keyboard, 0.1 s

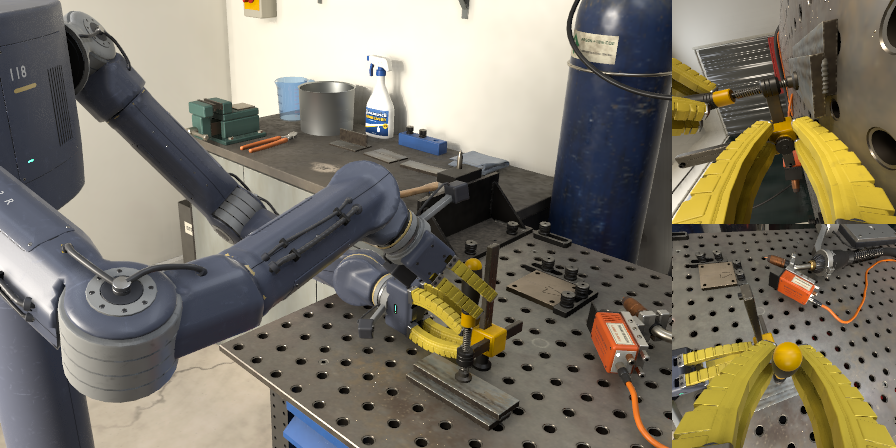R 198 467 831, 70 68 20, 32 -5 -95, 19. L 205 569 887, 67 5 -74, 1 100 8, 21. Camera 618, 0 39 92, 100 0 0

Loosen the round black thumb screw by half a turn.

R> x19 L> r1 k2 j2 x21
